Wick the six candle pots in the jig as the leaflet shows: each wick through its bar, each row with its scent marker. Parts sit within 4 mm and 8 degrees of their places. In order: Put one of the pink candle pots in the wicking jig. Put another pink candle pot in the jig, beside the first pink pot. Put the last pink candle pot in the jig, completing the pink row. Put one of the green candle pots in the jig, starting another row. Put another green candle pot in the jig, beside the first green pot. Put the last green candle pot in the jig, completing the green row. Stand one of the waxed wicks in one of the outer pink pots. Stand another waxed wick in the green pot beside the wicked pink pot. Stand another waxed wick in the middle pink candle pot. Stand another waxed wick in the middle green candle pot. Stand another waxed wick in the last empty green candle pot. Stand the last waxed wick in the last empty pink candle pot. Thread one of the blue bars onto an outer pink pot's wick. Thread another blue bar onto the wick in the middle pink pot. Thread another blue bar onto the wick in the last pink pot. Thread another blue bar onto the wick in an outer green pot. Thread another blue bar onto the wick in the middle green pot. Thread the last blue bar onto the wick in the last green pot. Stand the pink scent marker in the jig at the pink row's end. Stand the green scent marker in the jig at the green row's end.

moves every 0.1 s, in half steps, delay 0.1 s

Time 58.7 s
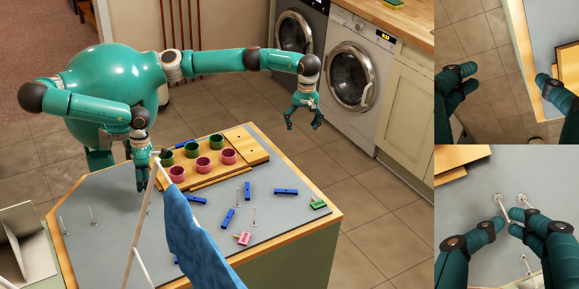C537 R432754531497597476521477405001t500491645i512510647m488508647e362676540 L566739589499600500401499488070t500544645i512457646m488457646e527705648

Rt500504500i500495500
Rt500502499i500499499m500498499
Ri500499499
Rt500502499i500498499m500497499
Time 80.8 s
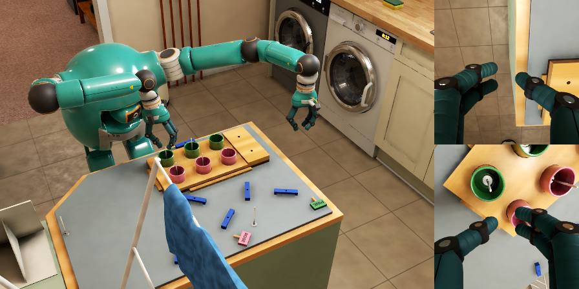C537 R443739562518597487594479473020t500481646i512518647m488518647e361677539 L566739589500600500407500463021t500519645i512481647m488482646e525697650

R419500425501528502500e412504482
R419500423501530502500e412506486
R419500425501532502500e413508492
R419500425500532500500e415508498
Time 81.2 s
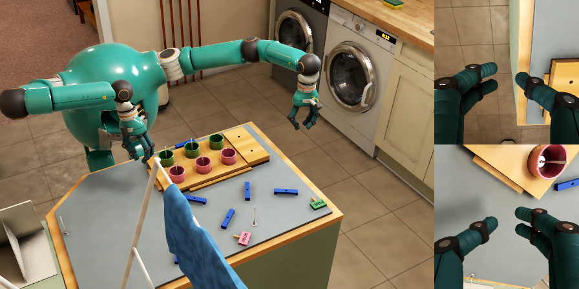C537 R425739546514598484586480453020t500481646i512518647m488518647e342679536 L566738589500600500407500463021t500519645i512481647m488482646e525696650

R419500425498530501500
R419500425498530501500
R419502423498530501500
R419502423498530501500
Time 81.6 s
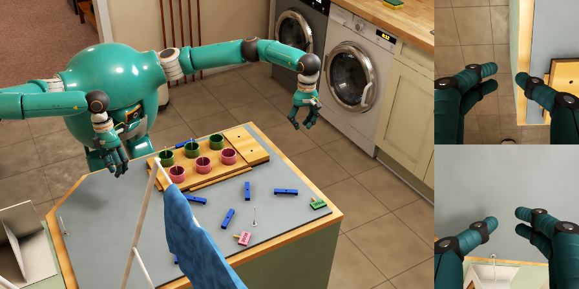C537 R407739530510598481573479435020t500481646i512518647m488518647e324682537 L566738589500600500407500463021t500519645i512481647m488482646e525696650

R419504425498528501500e430514516
R419506425497526499500e437510520
R419506425497524499500
R421510425497524499500
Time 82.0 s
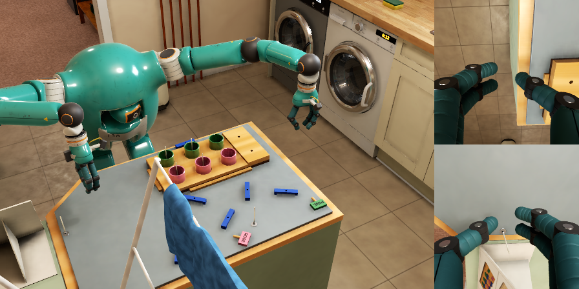C537 R389740513507597478558478421020t500481646i512518647m488518647e310685541 L566738589500600500407500463021t500519645i512481647m488482646e525696650

R428516433498520501500
R440518446498514501500
R461520462497510499500
R478520478497506499500
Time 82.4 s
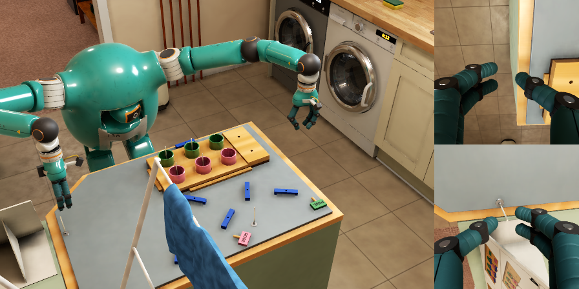C537 R374743500505597476547477415020t500481646i512518647m488518647e302689544 L566738589500600500407500463021t500519645i512481647m488482646e525696650

R491514492
hold
R500500500
hold
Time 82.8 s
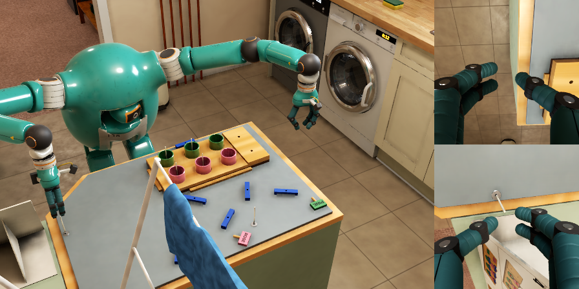C537 R372746498504597475545476414020t500481646i512518647m488518647e302690544 L566738589500600500407500463021t500519645i512481647m488482646e525696650

R500500500t500504500i500495500m500496500
R499510498t500505500i500494500m500495500
R497522497t500505500m500495500
R497528497t500505500i500494500m500495500
R499530498t500505500i500494500m500495500
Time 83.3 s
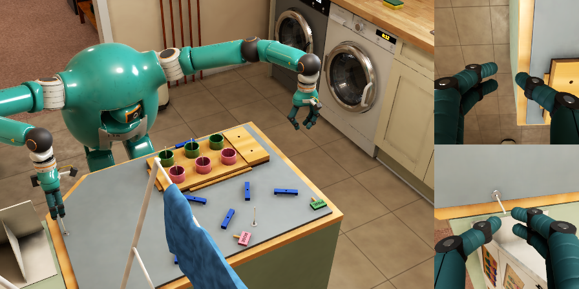C537 R372750498504597475545476414010t500486646i512512647m488513647e301691544 L566738589500600500407500463021t500519645i512481647m488482646e525696650

R500528500t500505500i500494500m500495500
R500522500t500505500i500494500m500494500
R500514500t500505500m500494500
R500508500t500502499i500498499m500498499
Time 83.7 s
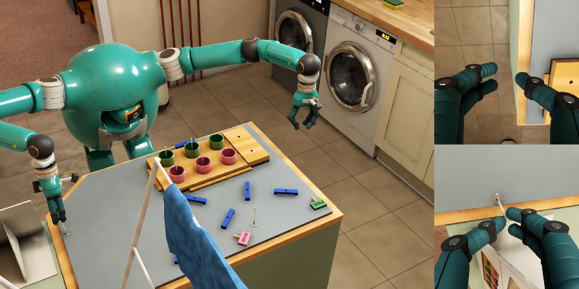C537 R372754498504597475545476414000t500492646i512506647m488507647e302692543 L566738589500600500407500463021t500519645i512481647m488482646e525696650

R500504500t500501499i500498499m500499499
hold
hold
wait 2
R498498501
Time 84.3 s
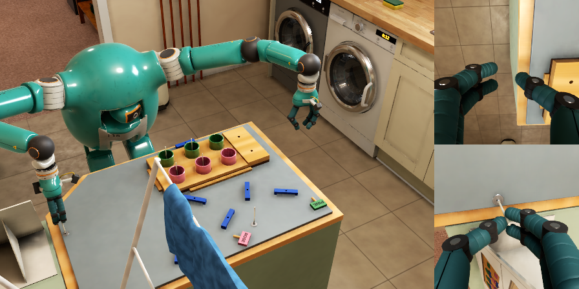C537 R372755498504597475545476414000t500492645i512506647m488506646e302692543 L566738589500600500407500463021t500519645i512481647m488482646e525696650

R500488500
R503472501
R508448506503496501500e506478504
R517430513503492501500
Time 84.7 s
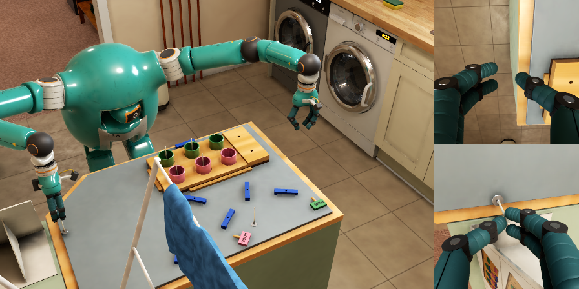C537 R372749498505597476546477414000t500492645i512506647m488506646e302690544 L566739589500600500407500463021t500519645i512481647m488482646e525697650

R536420528501488502500
R554424544501484502500
R568436556502482499500
R575452564502482499500
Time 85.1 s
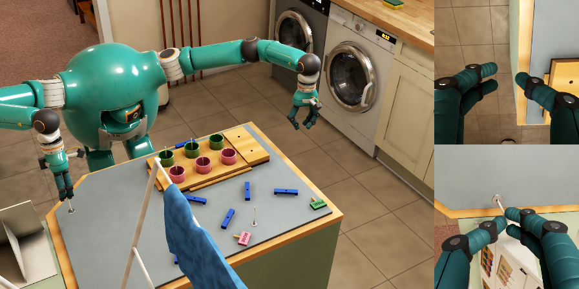C537 R383733507507597477555478420000t500492645i512506647m488506646e308685542 L566738589500600500407500463021t500519645i512481647m488482646e525697650

R579466569503482501500e557470488
R583474570503480501500e564468490
R585482569503478501500e568474489
R584490572502478499500e570478490
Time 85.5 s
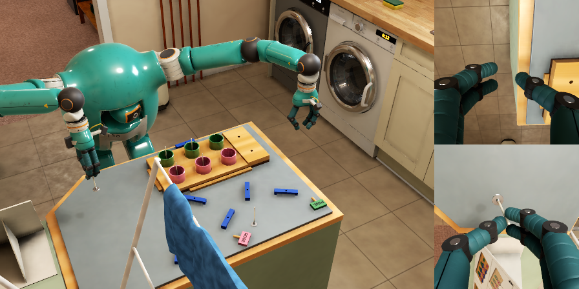C537 R401727522509598480567479429000t500492645i512506647m488506646e322679540 L566738589500600500407500463021t500519645i512481647m488482646e525697650

R584494572502478499500e573480493
R584498572502476499500e577482496
R584500572502476499500
R586498571499476498500
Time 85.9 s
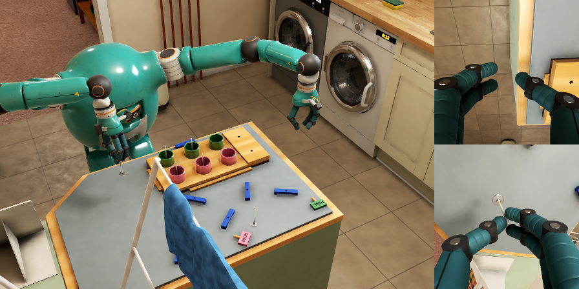C537 R420726538512598483578480441000t500492645i512506647m488506646e338675539 L566738589500600500407500463021t500519645i512481647m488482646e525696650

R586500571499476498500
R586500571502476499500e587488514
R584500572502476499500e586488520
R584500572499478498500e586492525
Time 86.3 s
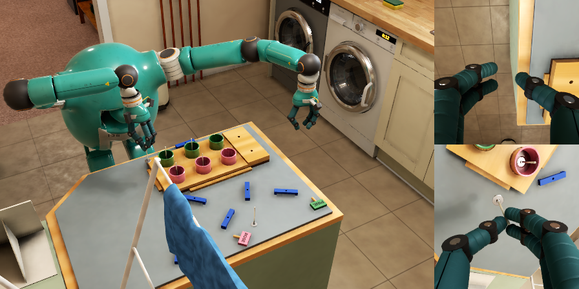C537 R438726553515598485588480456000t500492645i512506647m488506646e358672541 L566738589500600500407500463021t500519645i512481647m488482646e525696650

R584500572499478498500i500498499e587498529
R586500571499478498500e584500534
R586502571499478496500e584502540
R586504571499478496500e584506544
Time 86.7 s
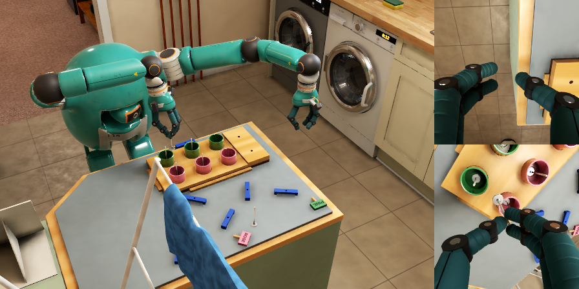C537 R457726569518598488594479471000t500492645i512506647m488506646e377672549 L566739589500600500407500463021t500519645i512481647m488482646e525697650

R584506572499480498500e583510549 L500500500
R584508572499480498500e581512556
R586514571499482496500e576516560
R583520570499482496500e575522564
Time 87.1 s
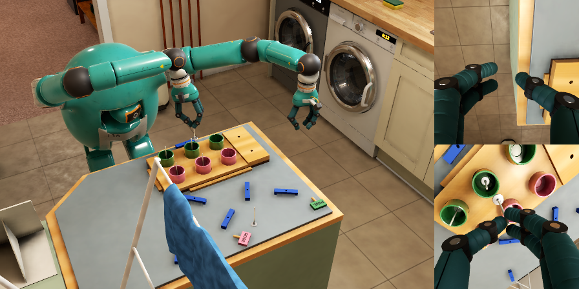C537 R476728584520597490597478485000t500492645i512506647m488506646e395675561 L566739589500600500407500463021t500519645i512481647m488482646e525697650

R578534567499484496500
R569552558499486496500
R540566533499492498500
R514572512499496498500
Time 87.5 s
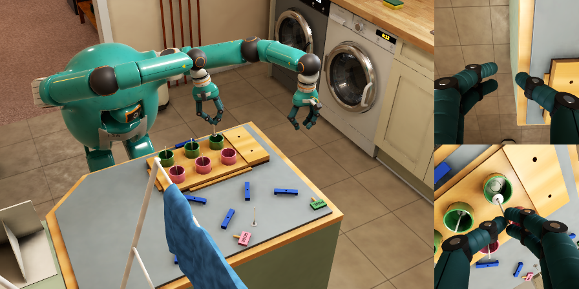C537 R490739596522597491597477495000t500492645i512506647m488506646e408683572 L566739589500600500407500463021t500519645i512481647m488482646e525696650

R503558501e506522492
R500538500e503512495
R498518501e499504496
hold
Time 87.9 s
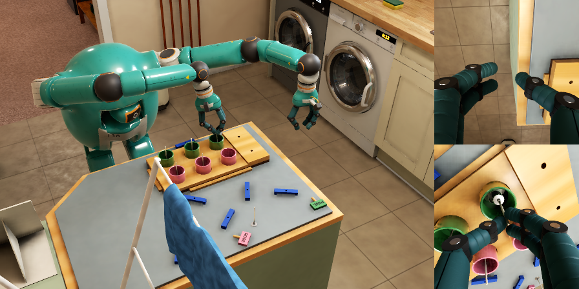C537 R490748596523597491597477496000t500492645i512506647m488506646e409686570 L566739589500600500407500463021t500519645i512481647m488482646e525697649

hold
hold
R501504502499500503500
R499506504497500505500
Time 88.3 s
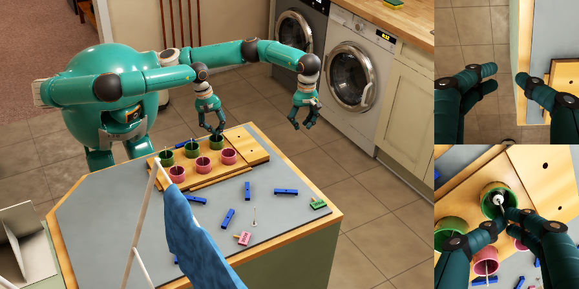C537 R490748596522597491597477496000t500492645i512506647m488506646e409686571 L566738589500600500407500463021t500519645i512481647m488482646e525697649

R499508504497500503500
R501506502
R500506500
R499506498
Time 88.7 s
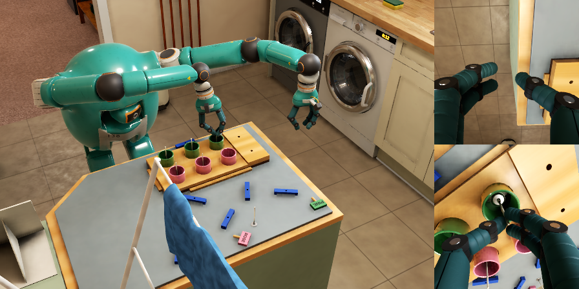C537 R490749597521597490598478496000t500492645i512506647m488506646e410687572 L566738589500600500407500463021t500519645i512481647m488482646e525697649

R500506500
R500506500
R500506500
hold
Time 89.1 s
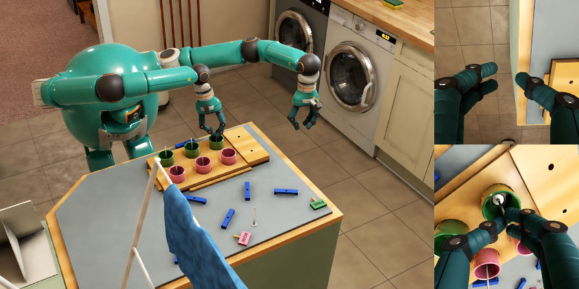C537 R490751597521597490598478496000t500492645i512506647m488506646e410688571 L566739589500600500407500463021t500519645i512481647m488482646e525697649

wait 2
Ri500499500
R500500500t500499500i500501500m500501500
Rt500497500i500502500m500503500
Rt500496500i500504500m500504500
Rt500495500i500505500m500505500
Rt500491500i500511500m500510500
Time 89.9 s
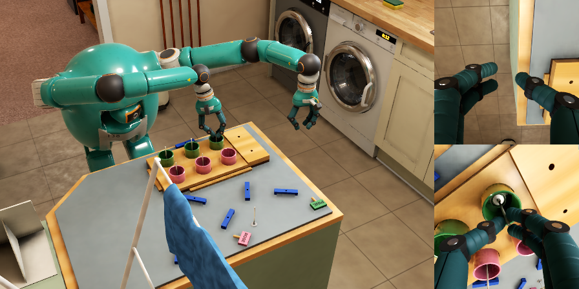C537 R490751597521597490598478496004t500489645i512509647m488509646e410688571 L566739589500600500407500463021t500519645i512481647m488482646e525697649

hold
Rm500507501
hold
hold
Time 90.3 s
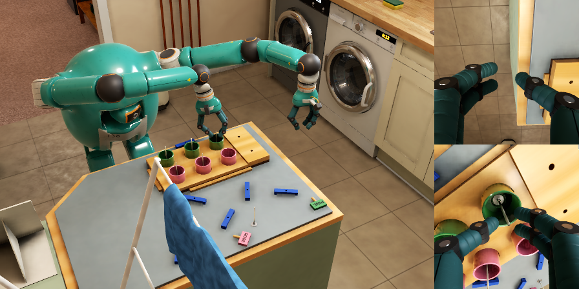C537 R490751597521597490598478496020t500481645i512518647m488518647e410688571 L566739589500600500407500463021t500519645i512481647m488482646e525697649

R500498500t500499501i500501500
R500492500
R500482500
R500472500
R500458500
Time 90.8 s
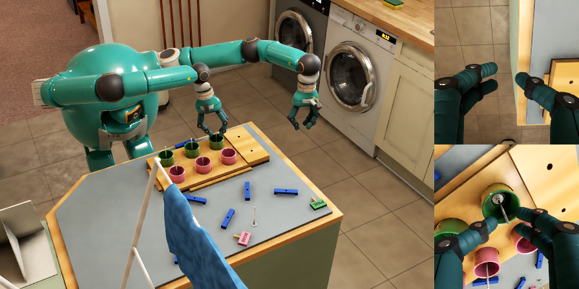C537 R490748597521597490598478496021t500480646i512518647m488518647e409686572 L566739589500600500407500463021t500519645i512481647m488482646e525697649

R500450500
R500458500
R500476500
R500490500
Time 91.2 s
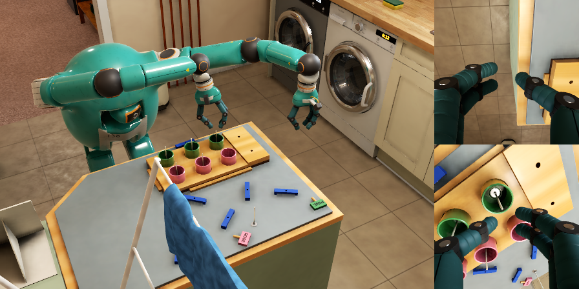C537 R490739597521597490598478496021t500480646i512518647m488518647e409683573 L566738589500600500407500463021t500519645i512481647m488482646e525697649

hold
hold
hold
B500501503
B501505513
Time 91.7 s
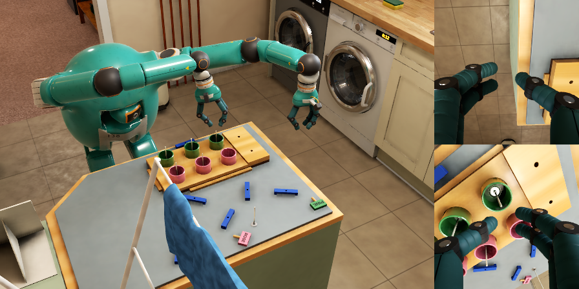C537 R490738597521597490598478496021t500480646i512518647m488518647e409683573 L566739589500600500407500463021t500519645i512481647m488482646e525697650

B502510528
B503515542
B504520554
B504523563
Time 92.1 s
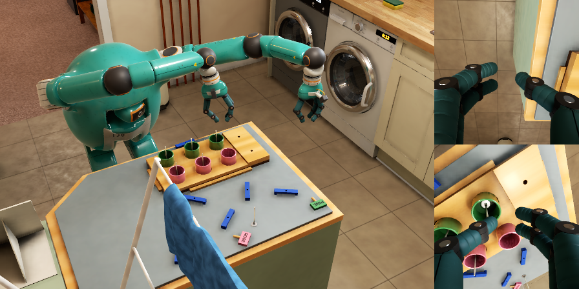C537 R499738608522597492597478505021t500480646i512518647m488518647e424683578 L576738608500600500411500454021t500519645i512481647m488482646e531697668

B505525570
B505526574
B505527574
B504526570
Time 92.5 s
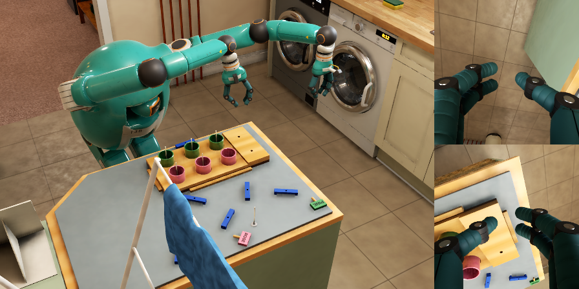C537 R518739637523597497594479526021t500480646i512518647m488518647e451683592 L593739653500600500423500436021t500519645i512481647m488482646e536697703

B504524564
B503520556
B503516545
B502511532
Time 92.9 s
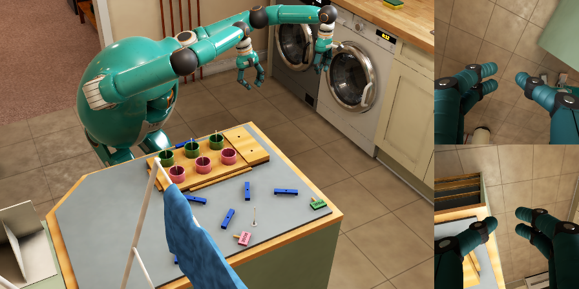C537 R528739666523597501588479543021t500480646i512518647m488518647e469683608 L599739695500600500436500423021t500519645i512481647m488482646e534697731

B502506517
hold
hold
hold
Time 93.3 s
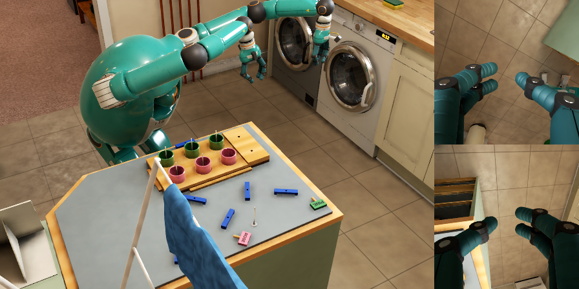C537 R530738672523597502586479546021t500480646i512518647m488518647e472683610 L599739705500600500440500420021t500519645i512481647m488482646e534697736

hold
hold
hold
R500500500
